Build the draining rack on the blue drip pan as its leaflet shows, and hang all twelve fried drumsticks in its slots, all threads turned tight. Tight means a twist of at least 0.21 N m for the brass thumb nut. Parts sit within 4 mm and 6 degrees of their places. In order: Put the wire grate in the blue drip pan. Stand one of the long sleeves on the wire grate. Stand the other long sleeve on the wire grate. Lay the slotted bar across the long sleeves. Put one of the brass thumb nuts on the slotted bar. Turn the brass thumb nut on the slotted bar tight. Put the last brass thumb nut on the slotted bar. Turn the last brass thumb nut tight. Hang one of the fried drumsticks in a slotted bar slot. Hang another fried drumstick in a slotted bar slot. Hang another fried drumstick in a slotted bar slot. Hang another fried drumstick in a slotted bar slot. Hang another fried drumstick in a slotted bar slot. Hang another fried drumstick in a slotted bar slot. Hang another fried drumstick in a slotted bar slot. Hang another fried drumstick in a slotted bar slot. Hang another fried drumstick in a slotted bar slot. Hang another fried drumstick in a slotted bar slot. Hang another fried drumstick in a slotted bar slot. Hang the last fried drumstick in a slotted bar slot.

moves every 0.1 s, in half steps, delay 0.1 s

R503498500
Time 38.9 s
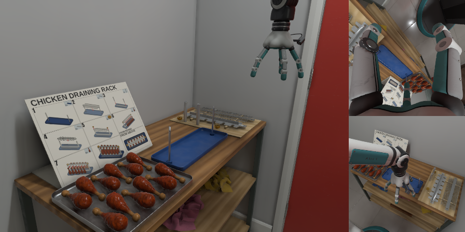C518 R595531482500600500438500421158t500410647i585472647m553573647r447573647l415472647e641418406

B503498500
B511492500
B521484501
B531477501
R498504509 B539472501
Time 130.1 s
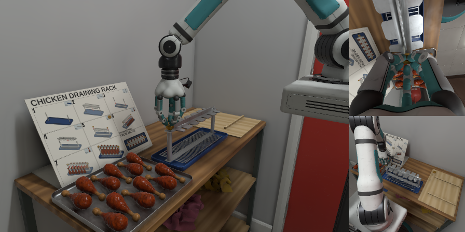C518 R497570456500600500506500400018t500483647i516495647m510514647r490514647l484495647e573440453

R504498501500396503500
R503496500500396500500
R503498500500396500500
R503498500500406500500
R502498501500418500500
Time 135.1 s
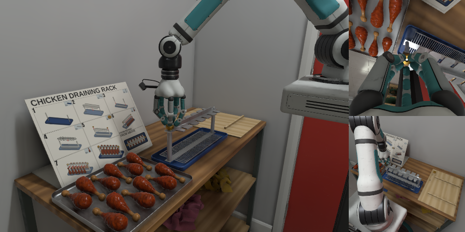C518 R497571456500600500578500563019t500483647i516495647m510513646r488515648l485495647e573439453

R503498500500396500500
R502498501500396500500
R503498502500396500500
R504498501499396502500
R503498500499396502500
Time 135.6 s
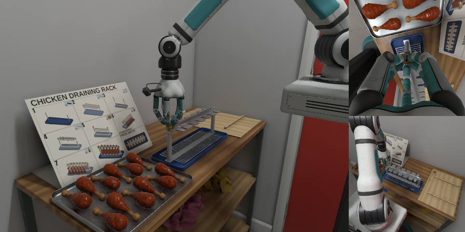C518 R497571456500600500500500600017t500483647i516495647m510513646r490513646l484495647e573439453

R502498501500394500500
R502498501500394500500
R503498500500396500500
R503498500502396501500
R503498500500396500500
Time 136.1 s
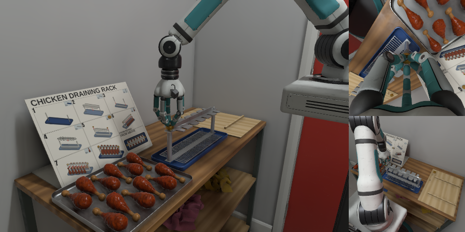C518 R497571456500600500416500554017t500483647i516495647m510513646r490513646l484495647e573439453

R503498500500396500500
R503498502500396500500
R504498501500396500500
R503498500500396500500
R503498500500394500500
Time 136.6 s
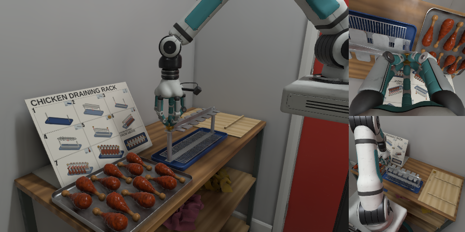C518 R497571456500600500408500460017t500483647i516495647m510513646r490513646l484495647e573439453

R503498500500394500500
R503498500500396500500
R502498501500396500500
R502498501499396502500
R503498500499396502500
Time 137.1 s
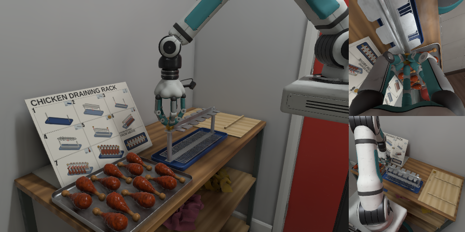C518 R497571456500600500484500401017t500483647i516495647m510513646r490513646l484495647e573440453

R504498501500396500500
R504498501502396501500
R503498500502396501500
R503498500500396500500
R502498501500398500500
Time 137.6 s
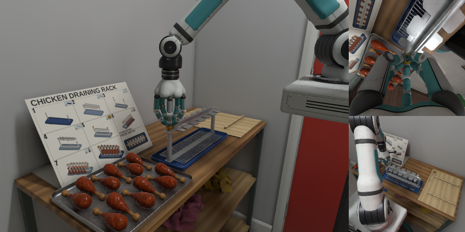C518 R497571456500600500580500440017t500483647i516495647m510513646r490513646l484495647e573439453

R502498501500408500500
R503500500500428500500
R503508500500462500500
R503512500500496500500
R502508501499530502500
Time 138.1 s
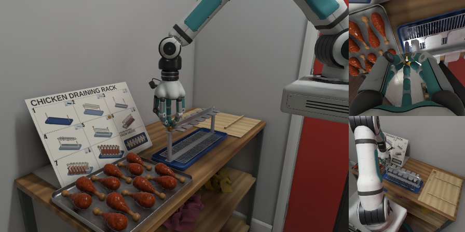C518 R497572456500600500597500477016t500483647i516495647m510512646r490513646l484495647e572440453

R502508501499558502500m500501501
R502508501500584500500m500502501
R502508501500600500500r499500501
R502508501502606501500m499503501
R502508501502606501500m499503502r499501502
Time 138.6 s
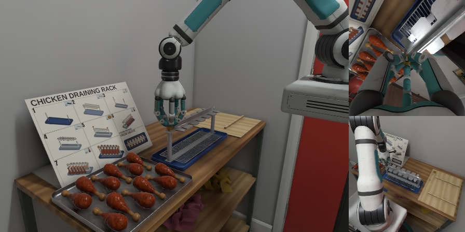C518 R497572456500600500554500416016t500483647i516495647m510512646r491513646l484495647e572440453

R502508501500606500500m499504502r498501502
R502508501500608500500
R502508501500608500500
R502508501500608500500m498505502
R503508502501606498500m498506502r497503502
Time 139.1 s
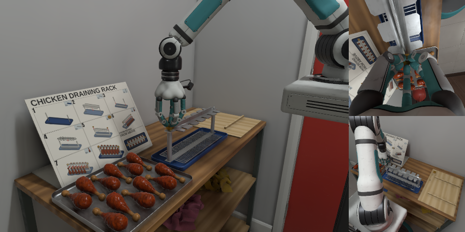C518 R497572456500600499459499409015t500483647i516495647m510511646r491512646l484495647e572440453

R503508502501606498500
R503508502500608500500m498507503r497504503
R503508502500608500500
R503508502501606498500m499508503r497505503
R502508501501606498500
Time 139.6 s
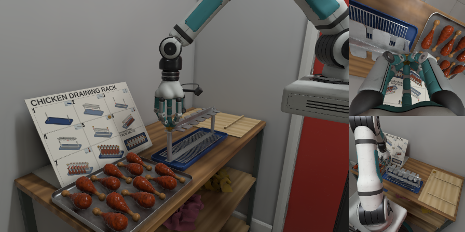C518 R497572456499600500401499484015t500483647i516495647m509512646r491511646l484495647e572440453

R502508501501608498500r496506503
R503508502500608500500
R503508502500606500500m501508503
R503508502498606499500m502509504r496507504
R504508501498608499500
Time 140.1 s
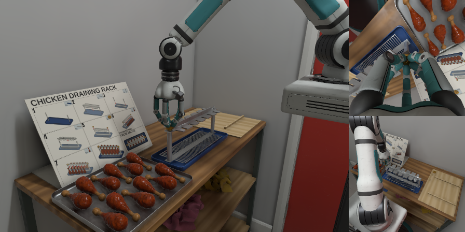C518 R497572456499600500432500574016t500483647i516495647m508515647r491512646l484495647e572440453

R504508501498608499500m502504502r496507504
R504508501500606500500m501496498r496508504
R503508500500606500500m500494497
R503508500500608500500
R503508500499608502500r495508505
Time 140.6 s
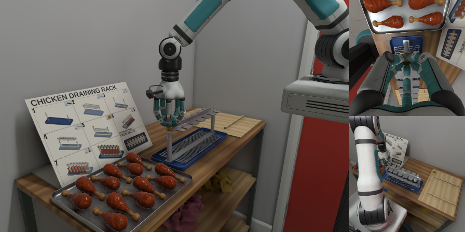C518 R497572456500600501525499597018t500483647i516495647m510515647r491513646l483495647e572440453

R503508500499606502500
R504508501499606502500m500499500
R504508501499606502500r495507504
R503508500499598502500
R503508500500582500500
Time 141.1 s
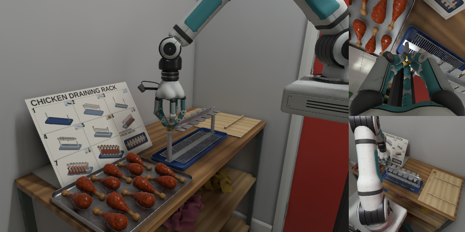C518 R497572456500600500594500535018t500483647i516495647m510514647r491515646l484495647e572440453

R504508501500550500500r494506504
R503508500499520502500r493505504
Rr492505504
hold
Rr491504504
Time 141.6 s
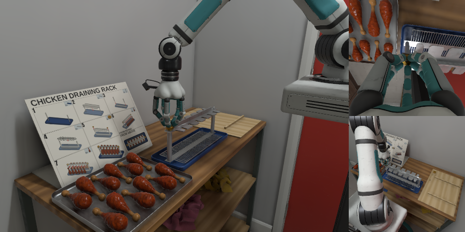C518 R497572456500600499599500513018t500483647i516495647m510514647r492515646l484495647e572440453

R504500501
R504492501502498501500
R503492500502478501500r492504504
R503494500500454500500r502498499
R504496501500428500500r506496497
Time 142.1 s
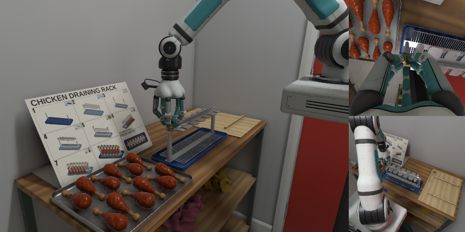C518 R497571456500600500595500531023t500483647i516495647m510514647r484518650l484495647e573440453

R503498502500406500500r506495496
R502498501500398500500
R503498500499396502500
R503498500499396502500
R503498500500396500500r501500500
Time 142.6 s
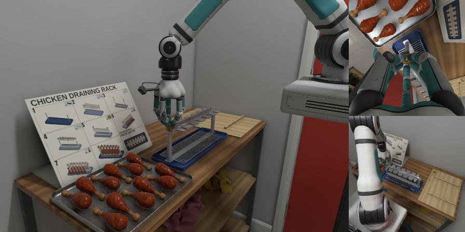C518 R497571456500600500531500595018t500483647i516495647m510514647r490514647l484495647e573440453

R503498500500396500500
R502498501500396500500
R503498502500396500500
R504498501500396500500
R503498500499396502500
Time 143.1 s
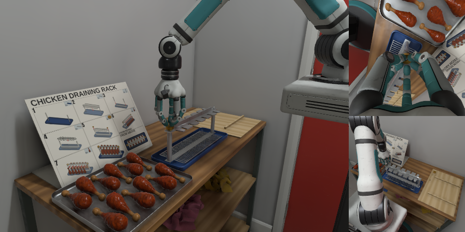C518 R497571456500600500438500578017t500483647i516495647m510514647r490514647l484495647e573440453

R503498500499396502500
R502498501500396500500
R502498501502396501500
R503498500502396501500
R503498500500396500500
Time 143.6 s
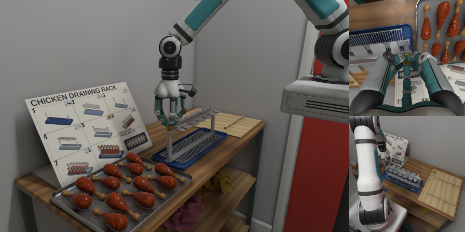C518 R497571456500600500402500481017t500483647i516495647m510514647r490514647l484495647e573439453

R503498500500396500500
R503498500500396500500
R503498500500396500500
R504498501500396500500
R503498502500396500500
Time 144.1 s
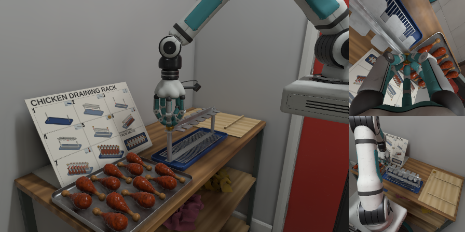C518 R497571456500600500453500412017t500483647i516495647m510514647r490514647l484495647e573440453

R502498501500396500500
R503498500502396501500
R503498500500396503500
R503496500500396500500
R503498500500396500500
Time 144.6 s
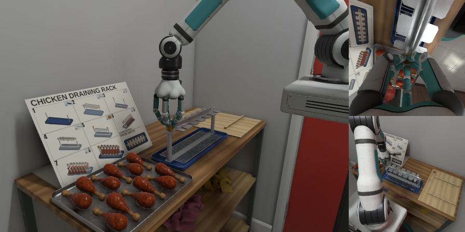C518 R497571456500600500548500412017t500483647i516495647m510514647r490514647l484495647e573440453

R503498500500396500500
R503498502500402500500
R502498501500414500500
R503504500500442500500
R503512500499476502500
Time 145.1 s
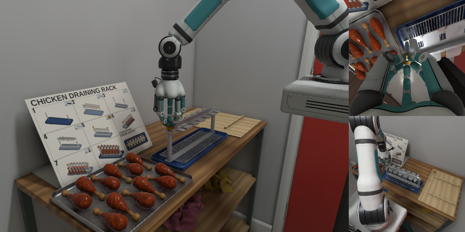C518 R497571456500600500597500475017t500483647i516495647m510514647r490514647l484495647e573440453

R503512500499510502500
R502508501500540500500
R500508500500568500500
R501506498500592500500
R500506500502604501500m500502502
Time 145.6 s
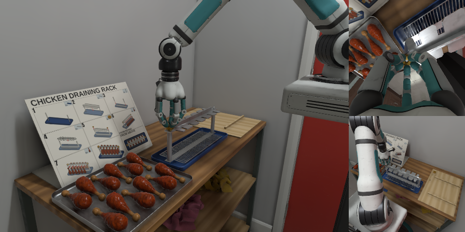C518 R497572456501600500577499436017t500483647i516495647m511512645r490514647l484495647e572440453

R502506501500606503500m499503502
R502506501500608503500
R500508500500608500500
R500508500500608500500m498504503
R500506503500608503500
